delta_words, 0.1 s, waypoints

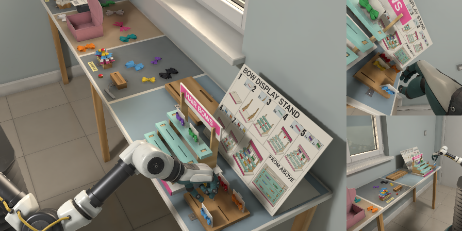R 92 855 670, 31 93 -19, 87 -20 46, 12, tips 15 33 125, 23 60 125, 6 61 125, -10 40 66, -21 39 60. Base. Camera 1735, 0 64 77, 100 0 0

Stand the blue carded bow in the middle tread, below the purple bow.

R right 4 down 24 near 13 tipaway 0 open 1t500500500i500500500m500500500r500500499l500500500 B500500500
